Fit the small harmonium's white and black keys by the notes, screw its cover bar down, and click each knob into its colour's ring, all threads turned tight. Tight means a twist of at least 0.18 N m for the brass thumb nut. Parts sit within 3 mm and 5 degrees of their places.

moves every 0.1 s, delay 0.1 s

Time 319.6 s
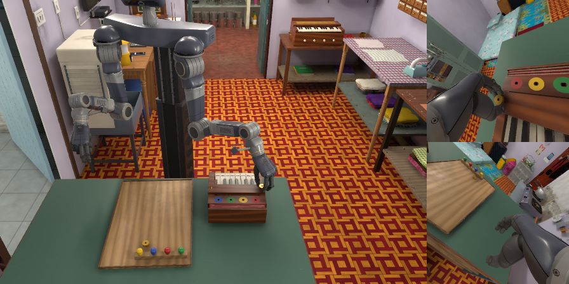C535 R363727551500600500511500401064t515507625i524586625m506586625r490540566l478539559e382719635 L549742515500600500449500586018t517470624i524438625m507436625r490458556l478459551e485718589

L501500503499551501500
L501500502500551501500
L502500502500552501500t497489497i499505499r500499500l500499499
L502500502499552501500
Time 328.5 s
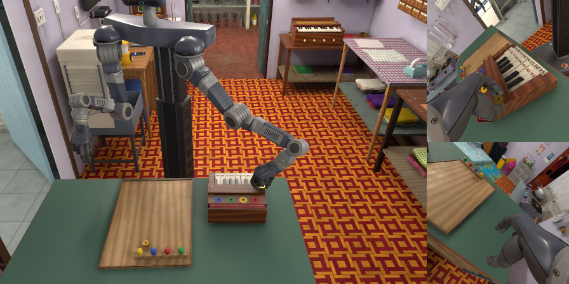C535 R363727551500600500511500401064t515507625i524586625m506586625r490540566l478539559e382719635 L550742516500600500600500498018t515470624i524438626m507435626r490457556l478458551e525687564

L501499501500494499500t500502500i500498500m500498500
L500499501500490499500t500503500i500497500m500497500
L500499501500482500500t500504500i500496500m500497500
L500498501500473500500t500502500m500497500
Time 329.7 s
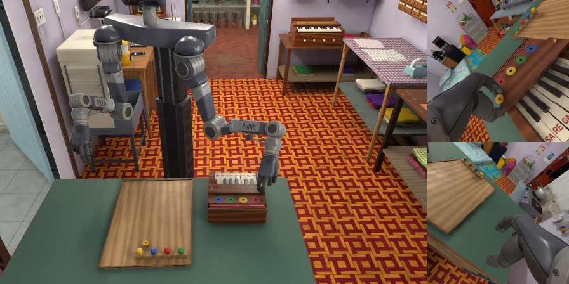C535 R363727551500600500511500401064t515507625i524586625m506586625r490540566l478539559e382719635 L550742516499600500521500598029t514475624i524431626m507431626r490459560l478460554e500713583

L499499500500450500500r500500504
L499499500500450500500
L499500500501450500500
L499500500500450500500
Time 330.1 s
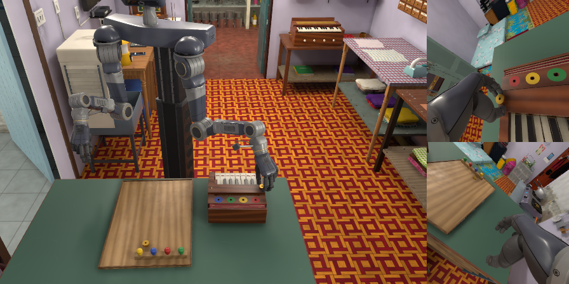C535 R363727551500600500511500401064t515507625i524586625m506586625r490540566l478539559e382719635 L550742516499600500448500585029t514475624i524431626m507431626r490460566l479461559e486718589

L500500500500450499500
L500500500501450499500
L500500500501450500500
L500501500500451500500e513489469
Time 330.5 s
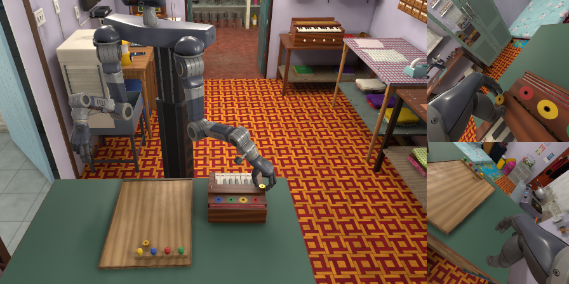C535 R363727551500600500511500401064t515507625i524586625m506586625r490540566l478539559e382719635 L549742516500600499404500527029t514475624i524431626m507431626r490460566l479461559e484718585

L500500500500467500500
L500500501501486500500t501500501
Lt502500501
hold
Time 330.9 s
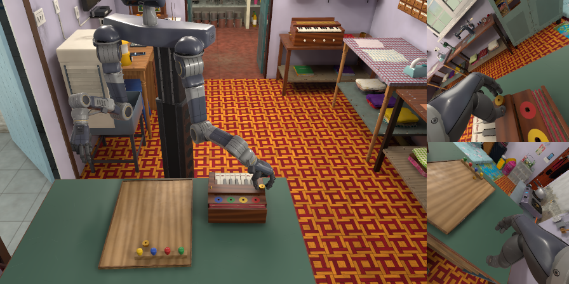C535 R363727551500600500511500401064t515507625i524586625m506586625r490540566l478539559e382719635 L550742515501600499402500478029t514475624i524431626m507431626r490460566l479461559e487715576

Lt502497500i500504500m500503500
L499501501500502500500t501494500i500507500m500506500
L500501501500503500500t501494500i500507500
L500501502500503500500t500494500i500507500m500506500
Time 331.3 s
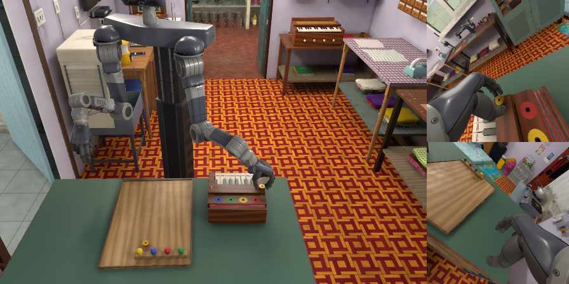C535 R363727552500600500511500401064t515507625i524586625m506586625r490540566l478539559e382719635 L549742515500600499402500479024t515474625i524435626m507434626r490460566l479461559e487715576

L500501502500504500500t500496499i500503499m500502499
L500502501500505500500t500491497i499504498m499504498r500500499l500499499
L500502501500507500500t501486496i499506497m499505497r500500497l500500497
L500501502500512500500t501485496i499507498m500506498l501500497
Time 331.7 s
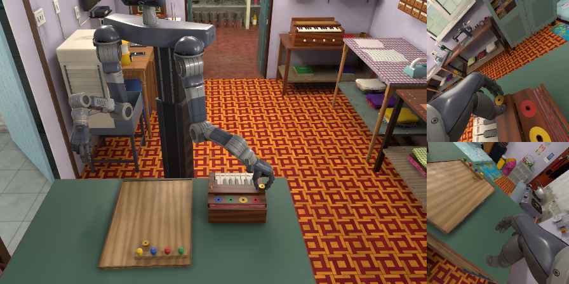C535 R363727551500600500511500401064t515507625i524586625m506586625r490540566l478539559e382719635 L550742515500600499401500485020t515472625i524438626m506436626r490460566l479461559e486715578

L500501502500519500500m500506498r500500497l501499497
L500501502501531501500t499486496r500500497l501499497
L500501502500542501500i498507498
L500501502499547500500t496487496r500500497l500500498
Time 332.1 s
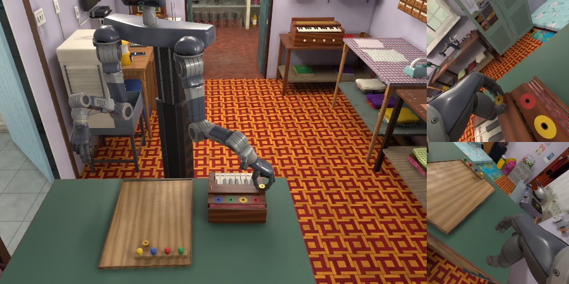C535 R363727551500600500511500401064t515507625i524586625m506586625r490540566l478539559e382719635 L549742515500600500401500514018t518471624i524438626m506437625r490460561l479460555e485717583

L499501502499546500500
L499500501499532499500t493487496m500503498r500499497l500500498
L498500500499515499500
L497500499500505500500t500487497m500503499l500499498
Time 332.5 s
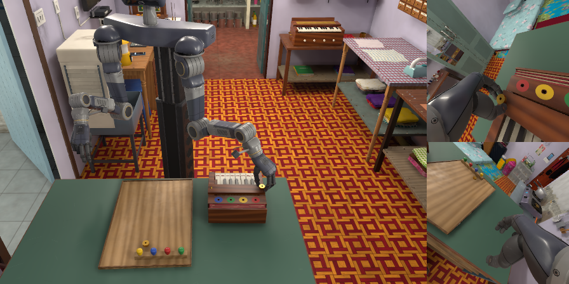C535 R363727552500600500512500401064t515507625i524586625m506586625r490540566l478539559e382719635 L550742516500600499426500567019t517471624i522433627m506440624r490460558l479460553e484718590

hold
L499499501500500500500t500487496r500499499l500499499
hold
hold
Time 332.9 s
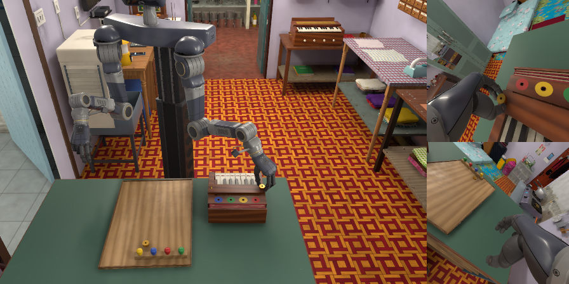C535 R363727551500600500511500401064t515507625i524586625m506586625r490540566l478539559e382719635 L550742517501600500427501568018t517470624i523433627m506442624r490459557l478459551e484718590

Lr499499499l500499500
L500499501500500500500
hold
L499499501
hold
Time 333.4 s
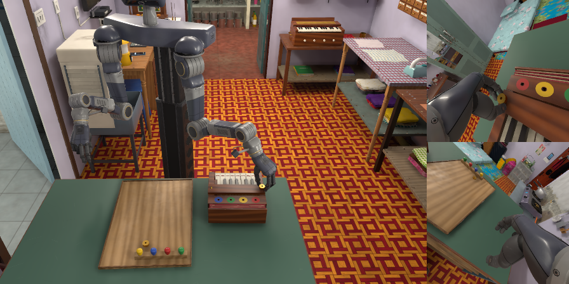C535 R363727551500600500511500401064t515507625i524586625m506586625r490540566l478539559e382719635 L551742517501600500426501568018t517470624i523433627m506442623r490457556l478458551e483718590

hold
L498500499t499493498i500507498m500500499
L496501498499499501500t500499500i500501500m500500499
L496501498499491502500t500501500i500498500m500498500
L497501498500485501500t500503500i500497500m500497501
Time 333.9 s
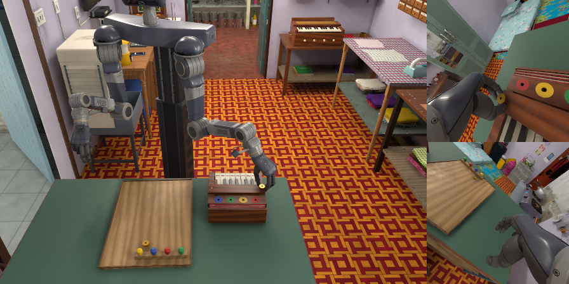C535 R363727552500600500512500401064t515507625i524586625m506586625r490540566l478539559e382719635 L550742517500600499424501565019t516471624i523433627m506441623r490457556l478458551e483718590

L498501498500489500500t501504500i500495500m500496501
L498501499500496500500t501505500i500495499m500493501r500501502l500501501
Lt501505500i500499499m500492501r500501504l501502503
Lt501505501i500501499l501502506
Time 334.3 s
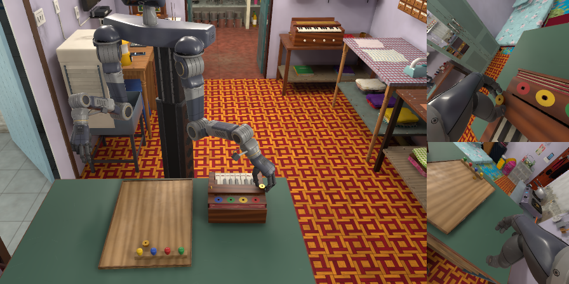C535 R363728551500600500511500401064t515507625i524586625m506586625r490540566l478539559e382719635 L549742516500600499417500555028t515474624i523428626m506435624r490458557l478459551e483718589

Lt500505501i501502500r500501506l500501504
L498501501t500505501i501502500l500500502
L497501500r500501505l500500502
Lr500500502
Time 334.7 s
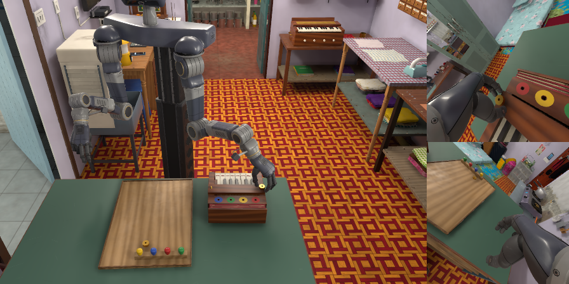C535 R363727552500600500511500401064t515507625i524586625m506586625r490540566l478539559e382719635 L549742515500600499417500555031t515477624i524430626m506430625r490459563l478460556e483718589

Lr500500502
Li500502499l501500501
L499502501l501500501
Lt500498500m500503500l501501502
Lt500495500i500501500m500504500
Lm500504500
L499502501t500495500i500501500m500504500
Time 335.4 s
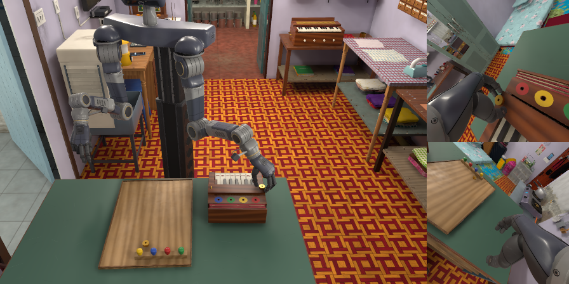C535 R363727552500600500511500401064t515507625i524586625m506586625r490540566l478539559e382719635 L549742515500600499417500555031t515477624i524429625m506433625r490460566l479461559e483718589

Lt500494500i500501500m500504500
Lt500494500m500499500
Lt501493500
Lt501493500
Lt501493500
Lt501492499
Lt501492498i500504499m500503499
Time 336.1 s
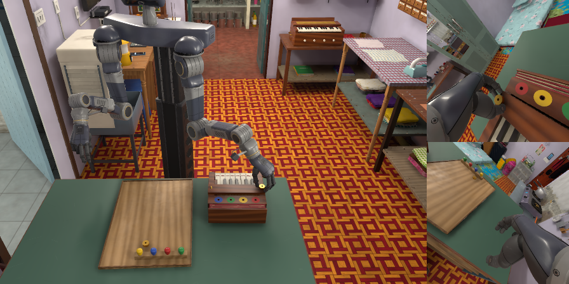C535 R363727552500600500511500401064t515507625i524586625m506586625r490540566l478539559e382719635 L549742515500600499417500555024t515470625i524430626m506433625r490460566l479461560e483718589

Lt502481493i499510498m500509497r500500498l500499498
Lt503470487i498515496m500515494r500500497l501500497
Lt504467485i498513496m500516493l501500497
L501502501500501500500m499517493r500500497l501499497
